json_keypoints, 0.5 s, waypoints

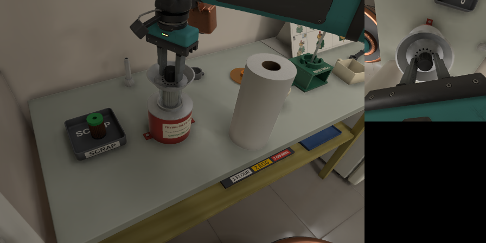R 487 465 194, -1 0 -100, 64 77 0, 36. Camera -35 499 541, 71 -9 -70, -9 -100 5
{"arm": {"points": [488.2, 464.7, 314.2, 469.2, 443.6, 194.3, 505.0, 486.9, 194.2]}}

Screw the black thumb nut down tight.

{"arm": {"points": [487.6, 465.4, 314.6, 500.2, 439.9, 194.7, 474.4, 489.9, 194.6]}}
